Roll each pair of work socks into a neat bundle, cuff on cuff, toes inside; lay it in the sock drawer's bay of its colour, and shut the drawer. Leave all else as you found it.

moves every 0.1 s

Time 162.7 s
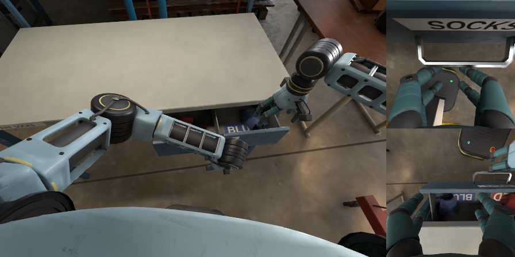C560 R571616331499600499401499486099t518442631i519557631m481558631r481442631e618558274 L527658309497597523599500514030t518523631i519477631m481477631r481523631e456582306 E507560

R526488482501500500500 L492503552508500501500
R519492487 L493502550507500500500
L493502548506500500500
L493502546506500500500
R499499500 L493502544505500500500
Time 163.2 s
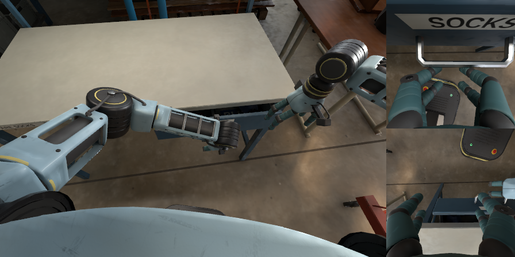C560 R577613328499600500401499486099t518442631i519558631m481558631r481442631e623556267 L524658327496595531599500513030t519523631i519477631m481477631r481523631e455579308 E507560

L494501538
L494500533502500500500
L495500527
L495500523
L497500516
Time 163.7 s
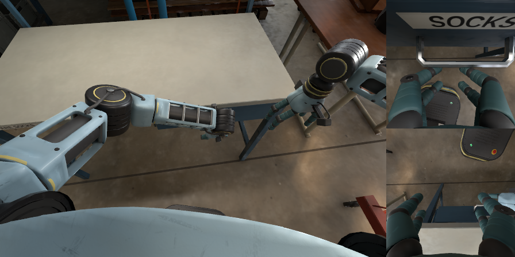C560 R577613327499600500401499486099t518442631i519558631m481558631r481442631e623556266 L522659339495594534599500513030t519523631i519477631m481477631r481523631e455577309 E507560

L498499507t500506500i500494500m500494500r500506500
L499493497499500500500t500521499i500480499m500482500r500518500
L500487485t500537498i500463498m500471500r500529500
L502479472497500500500t501541496i500454495m500470500r500530500
L502475464497500499500t501534494i500459492
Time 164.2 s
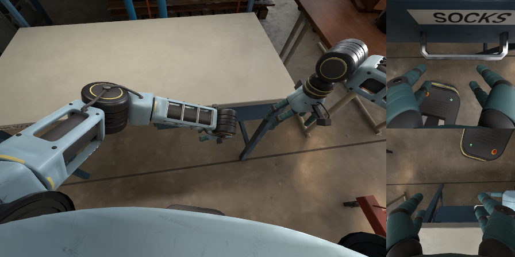C560 R577613327499600500401499486099t518442631i519558631m481558631r481442631e623556265 L523654334496595532599500513103t519560629i519442630m481450632r481550632e454576308 E507560

L496472466496500499500t500508499i500488498m500488499
L488470474495500499500t500494502i500505502
L479469481495500500500t499489504i500512504
L473468484494500500500i500509503
L467467485494500500500r500501500
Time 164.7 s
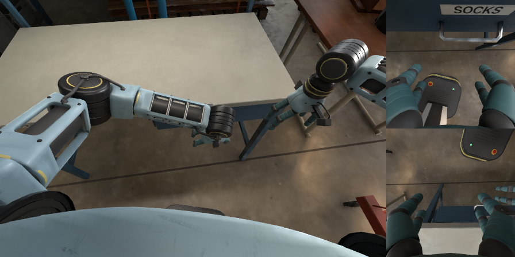C560 R577613327499600500401499486099t518442631i519558631m481558631r481442631e623556266 L517642324497596526599500513102t518559631i519440631m481442631r481557631e445572311 E507560

L464466484494500500500
L459465484494500500500
L456465485493500500500
L452464486493499500500
L449463486493499500500
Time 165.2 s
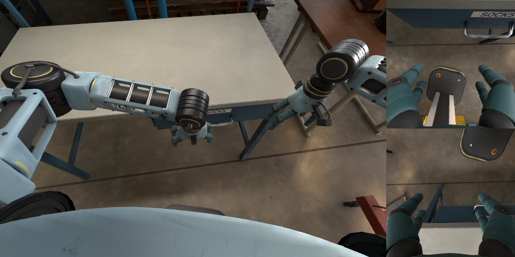C560 R577613327499600500401499486099t518442631i519558631m481558631r481442631e623556266 L499627318498598518599499513101t518559631i519442631m481442631r481558631e427564311 E507560

L446462487493500500500
L447464488493500500500
L461474491
hold
L494495497498500501500
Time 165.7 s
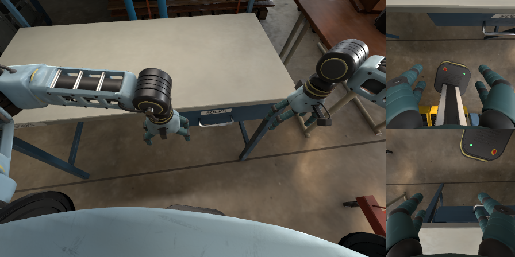C560 R578613327499600500401499486099t518442631i519558631m481558631r481442631e624556266 L483616314499599511599499513101t518559631i519442631m481442631r481558631e408558304 E507560

hold
L500499499
hold
hold
hold
L498500499
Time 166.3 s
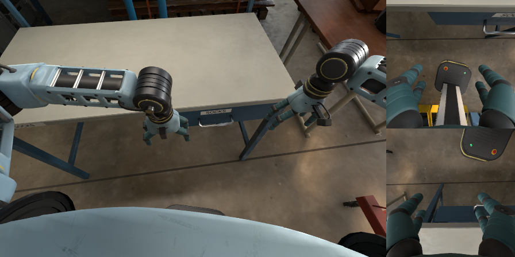C560 R578613327499600500401499486099t518442631i519558631m481558631r481442631e624556266 L483615314498599510599500513101t518559631i519442631m481442631r481558631e408557304 E507560

hold
hold
hold
hold
hold
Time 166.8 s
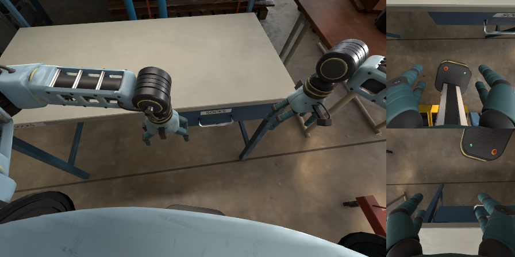C560 R577613327499600500401499486099t518442631i519558631m481558631r481442631e624556266 L483615314498599510599500513101t518559631i519442631m481442631r481558631e407557303 E507560

hold
hold
hold
hold
hold
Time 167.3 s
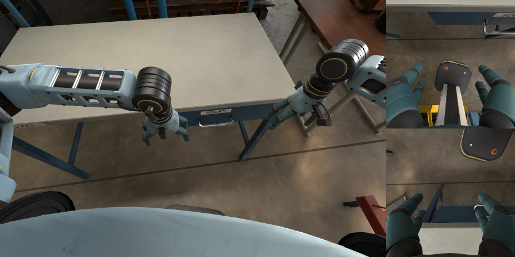C560 R577613327499600500401499486099t518442631i519558631m481558631r481442631e624556266 L483615314498599510599500513101t518559631i519442631m481442631r481558631e407557303 E507560

done
